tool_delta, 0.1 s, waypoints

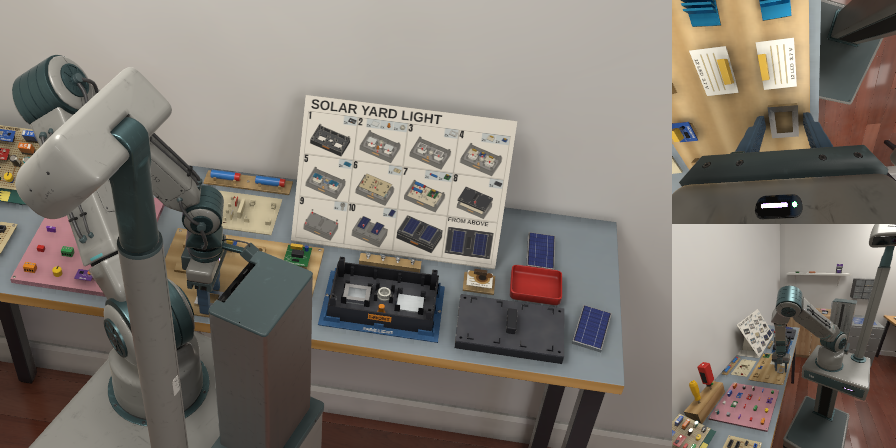R -202 1440 1320, 0 100 0, -18 0 -98, 54. Base. Camera 1453, 2 69 73, 100 -3 0

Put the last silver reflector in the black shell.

R500500499500500501500 B500500500
